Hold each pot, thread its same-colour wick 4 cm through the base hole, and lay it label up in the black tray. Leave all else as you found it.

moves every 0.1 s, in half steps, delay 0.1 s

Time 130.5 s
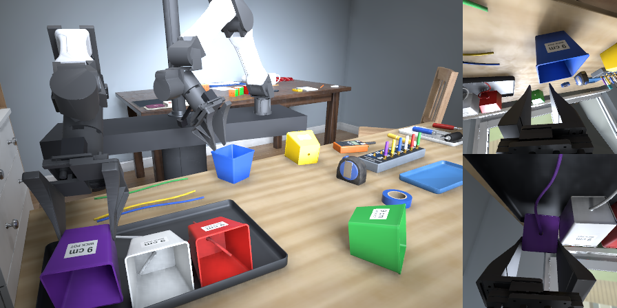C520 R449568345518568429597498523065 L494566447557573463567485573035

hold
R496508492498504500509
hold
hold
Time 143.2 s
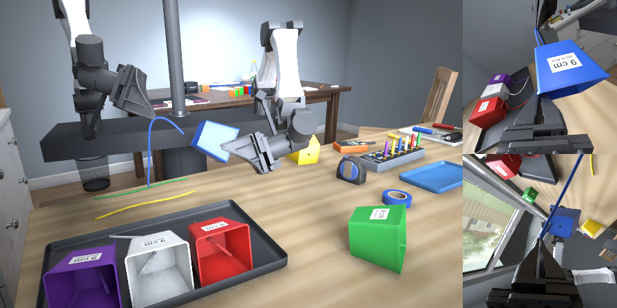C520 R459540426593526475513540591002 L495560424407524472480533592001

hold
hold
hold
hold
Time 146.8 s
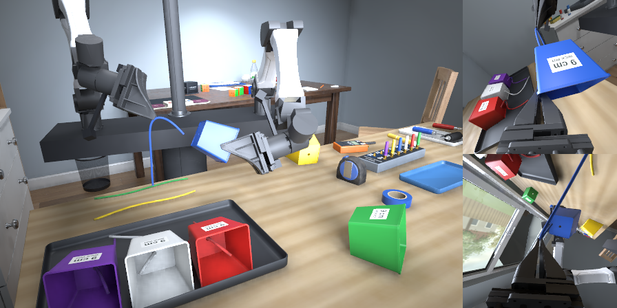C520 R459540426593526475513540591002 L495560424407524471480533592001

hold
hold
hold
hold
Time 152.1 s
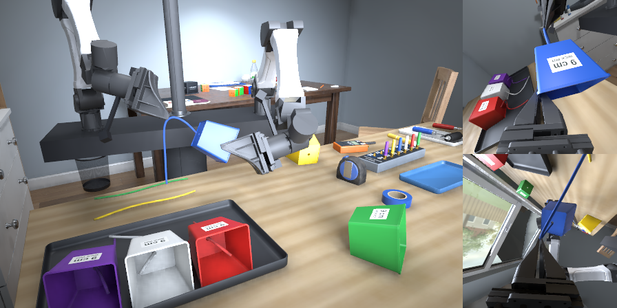C520 R465542432595523478512539591002 L495560424407524471480533592001

hold
hold
hold
hold
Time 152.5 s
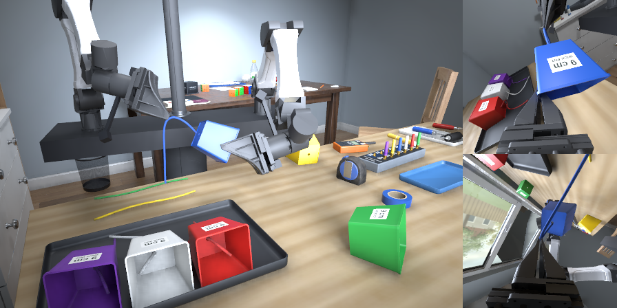C520 R465542432595523478512539591002 L495560424407524471480533592001

hold
hold
hold
hold
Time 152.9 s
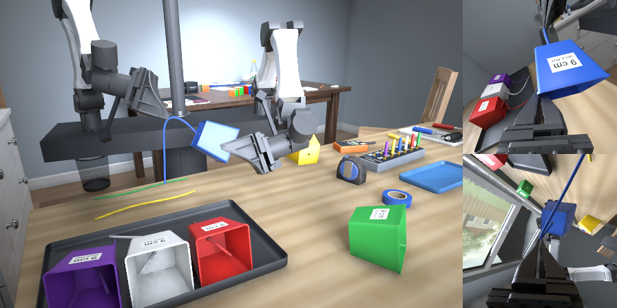C520 R465542432595523478512539591002 L495560424407524471480533592001

hold
hold
hold
hold
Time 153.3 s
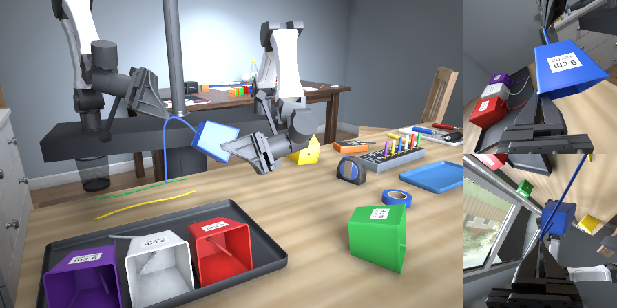C520 R465542432595523478512539591002 L495560424407524471480533592001

hold
hold
hold
hold
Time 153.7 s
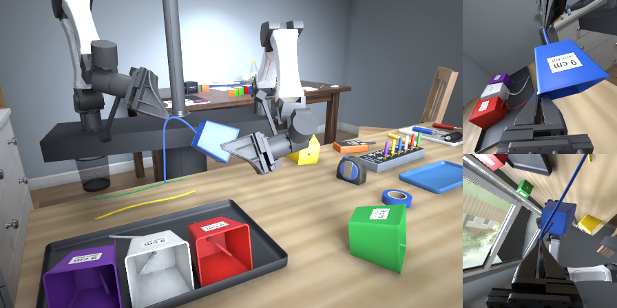C520 R465542432595523478512539591002 L495560424407524471480533592001

hold
hold
hold
hold
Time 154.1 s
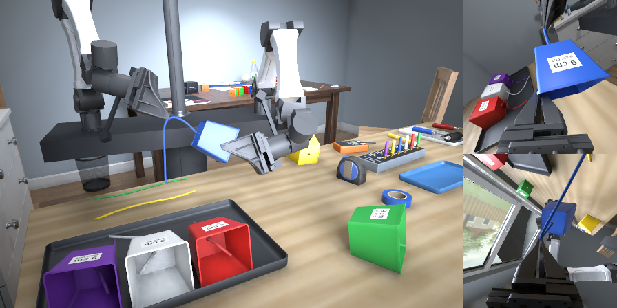C520 R465542432595523478512539591002 L495560424407524471480533592001

hold
hold
hold
hold
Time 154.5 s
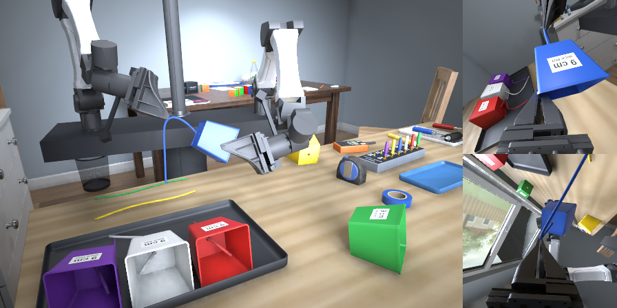C520 R465542432595523478512539591002 L495560424407524471480533592001

hold
hold
hold
hold
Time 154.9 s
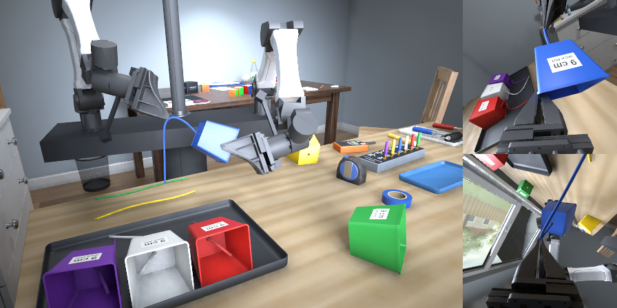C520 R465542432595523478512539591002 L495560424407524471480533592001

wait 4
R504494500496502500500
R508496500496504500500
R510494500496504500500
R510490500494504500500
R510490500
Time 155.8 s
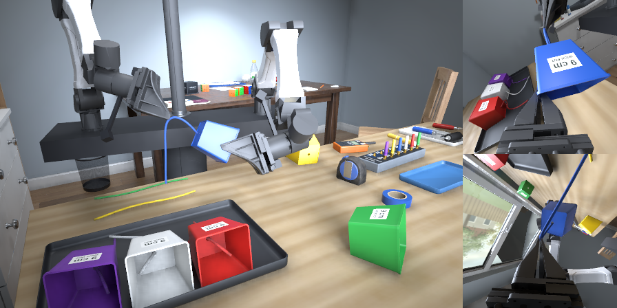C520 R466542432594523476513540591002 L495560424407524471480533592001

R510490500494502498500
R510488500494502498500
R512490498
R514494498496502500500
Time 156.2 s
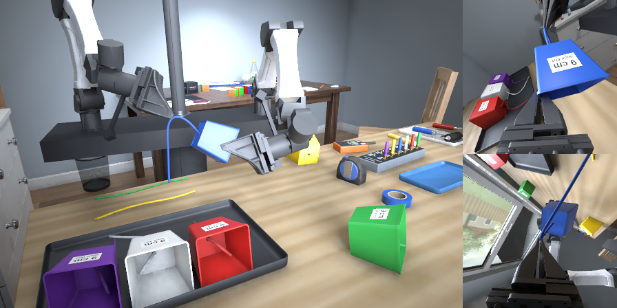C520 R468542433594523475514542590002 L495560424407524471480533592001

R520496494
R522498492498500500500
R522500492
R520500494498498500500
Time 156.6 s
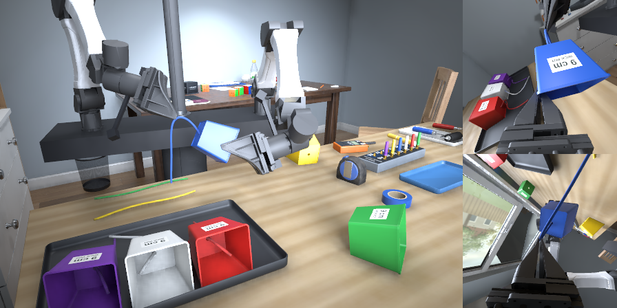C520 R470542433594524474514542589002 L495560424407524471480533592001

R518500494
hold
R508494494
R508494496498500498500
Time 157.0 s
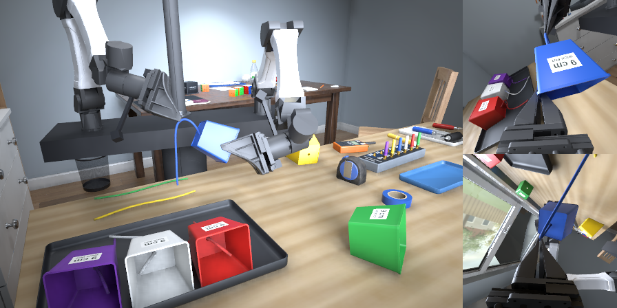C520 R472543433594525475513542590002 L495560424407524471480533592001

hold
hold
R506492494
hold
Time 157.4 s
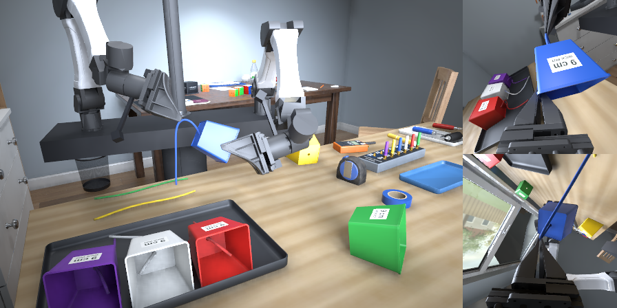C520 R472543433594525476512542590002 L495560424407524471480533592001

hold
hold
R500508496504500494500
R494522498508498490500
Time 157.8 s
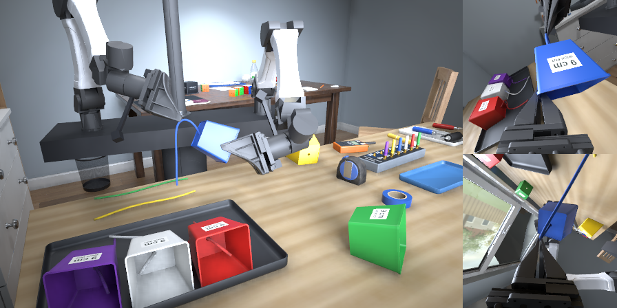C520 R472543433594525476512542590002 L495560424407524471480533592001

R490534500512496486500
R488538498514496484500
R494538498516496484500
R502534500518492484500
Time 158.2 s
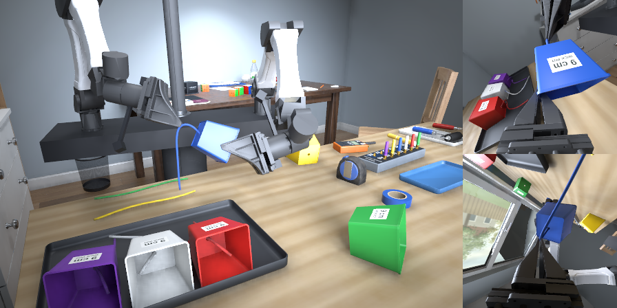C520 R471548432596516479514534593002 L495560424407524471480533592001

R512522498518490490500
R520510494516488500500
R526492494510486510500
R526490498508484520500
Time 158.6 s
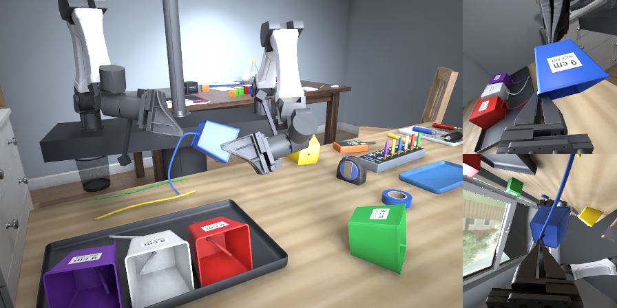C520 R474552432598515487509523597002 L495560424407524471480533592001

R522486502506484524500
R524480506504484526500
R522480504502486524500
R520484502500488524500
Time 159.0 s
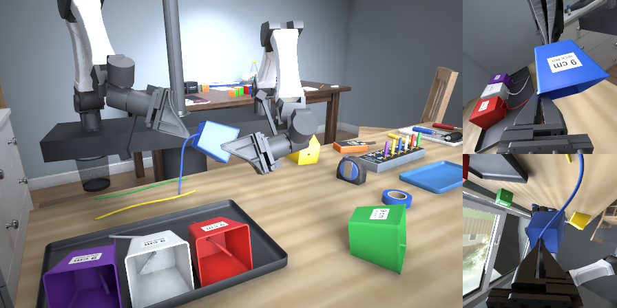C520 R477553433594534498496517598002 L495560424407524471480533592001

R516494500500490522500
R512502502502492518500
R508506500
R504510498502498506511
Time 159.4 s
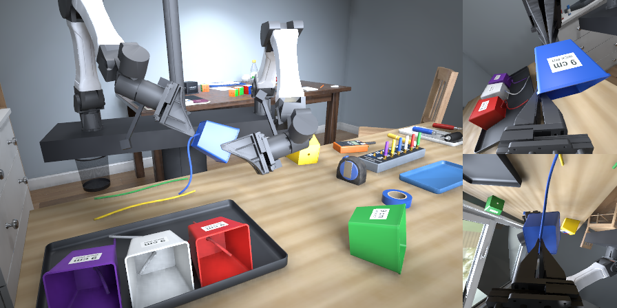C520 R480552433589546504488514598002 L495560424407524471480533592001

hold
hold
hold
R502502498498500504540
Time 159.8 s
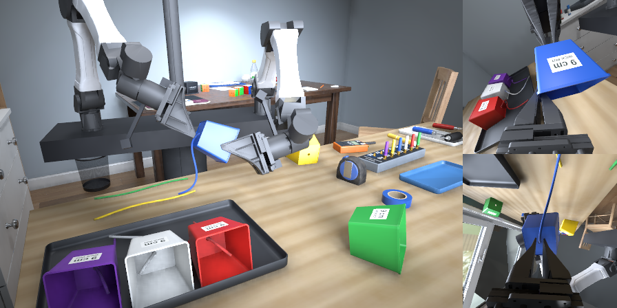C520 R480553433588546505487513598013 L495560424407524471480533592001

R498488496494498510540
R496474496488498518540
R496464498484498524500
R498464500482496528500
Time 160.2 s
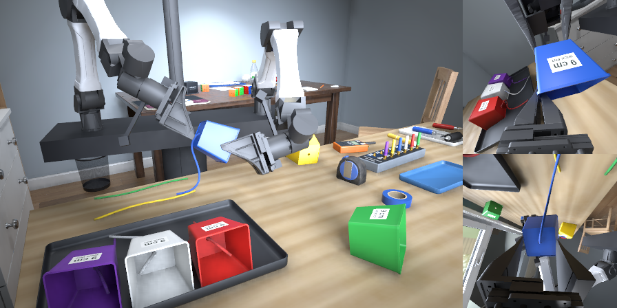C520 R479553433585553504486514598074 L495560424407524471480533592001

R500476498484494530500
R502486500484496532500
R504492500486496532500
R504498502488494534500
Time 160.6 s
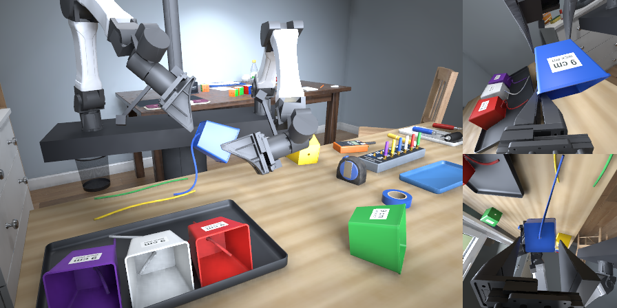C520 R478549434572569500480520596075 L495560424407524471480533592001

R502502504488494534500
R502502504488496536500
R506500504488496534500
R508498502488496528500
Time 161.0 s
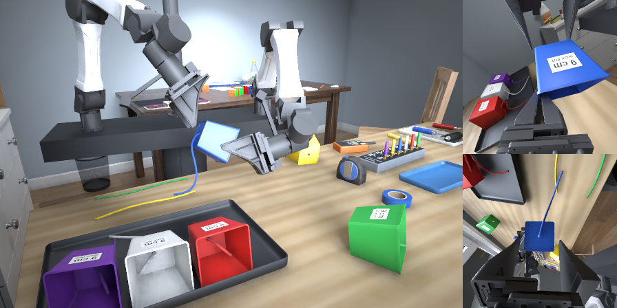C520 R478548434553585495472523593075 L495560424407524471480533592001

R506498502490496522500
R504500502492496518500
hold
hold
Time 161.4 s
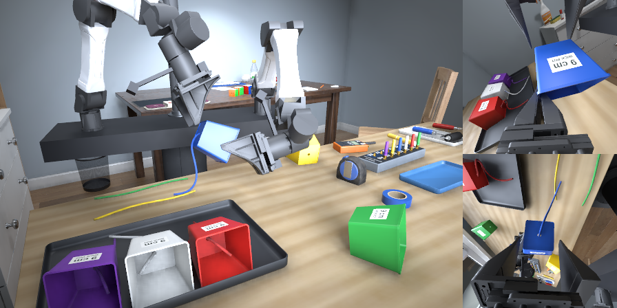C520 R479547435542590490468525591075 L495560424407524471480533592001

R502504500500498504500
hold
hold
hold
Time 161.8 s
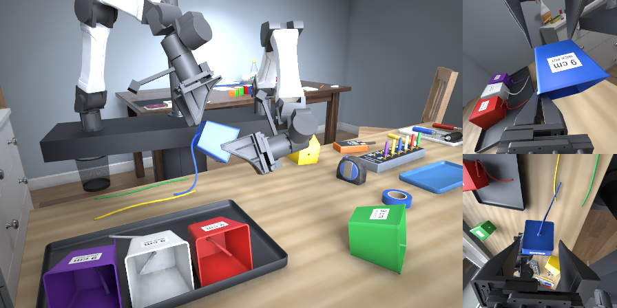C520 R480547435542590490467525591075 L495560424407524471480533592001

R512508496498500502500
R524514494498502500500
R532518494
R534518498
R534516498
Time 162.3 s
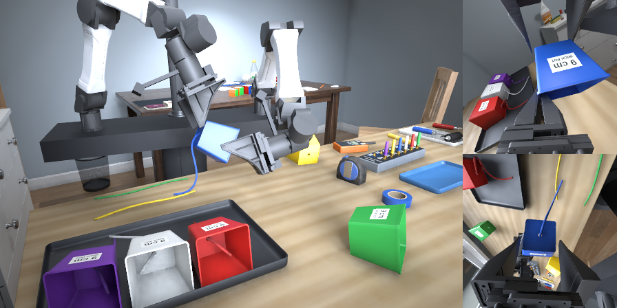C520 R482549435541591490468525591075 L495560424407524471480533592001

R530512500
hold
R514504496
hold
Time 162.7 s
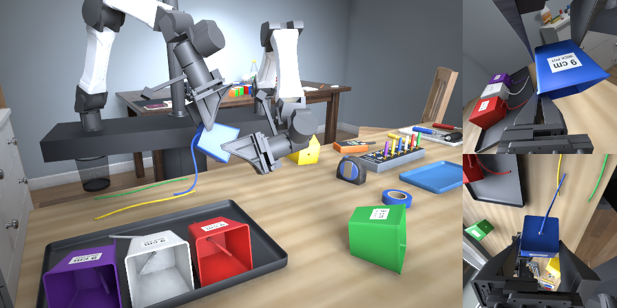C520 R486552436541591490467525591075 L495560424407524471480533592001

R510502494498502498485
hold
hold
hold
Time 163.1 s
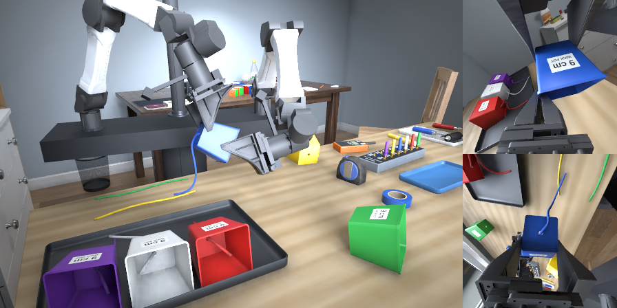C520 R486552436541591490467525591067 L495560424407524471480534592001

hold
hold
R510502494498502498490
hold
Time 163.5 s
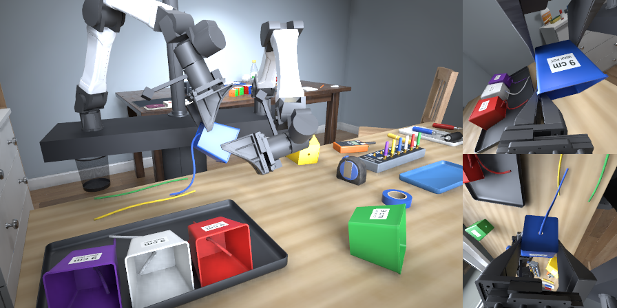C520 R486552436541591490467525591067 L495560424407524471480534592001

hold
R508502496
hold
hold
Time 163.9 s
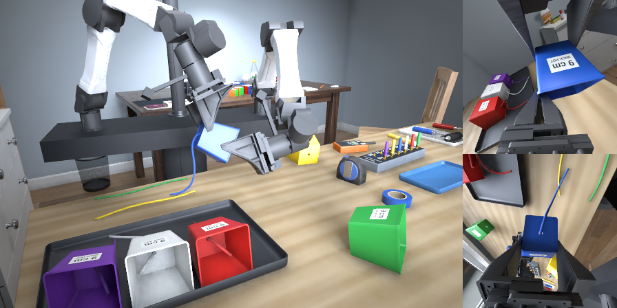C520 R486552435541590490468525591065 L495560424407524471480534592001

R508502496498500498504
hold
hold
R508502496498502500490
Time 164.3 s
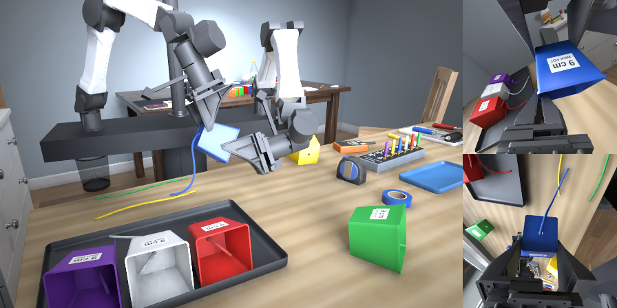C520 R486552435541590490468525591066 L495560424407524471480534592001

hold
R508502496498500498494
hold
hold
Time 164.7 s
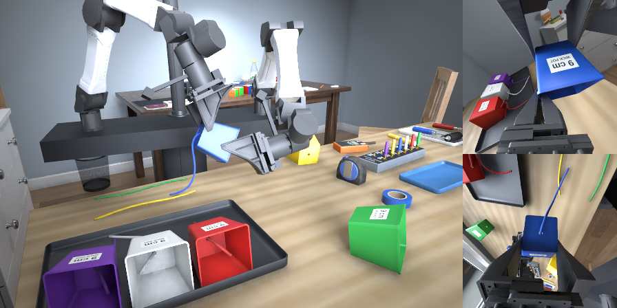C520 R486552435541590490468525591065 L495560424407524471480534592001

hold
hold
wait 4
L502506502504500502521
hold
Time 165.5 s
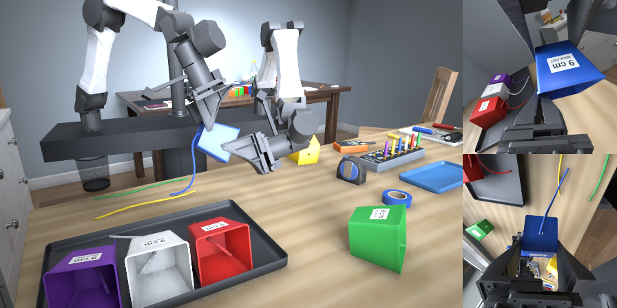C520 R486552435541591490468525591065 L495560424407524471480534592002

hold
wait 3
R494476498496502502500 L518506504502500502500
R478450500494504506500 L538508506500500502500
R450434498496512512500 L560508508
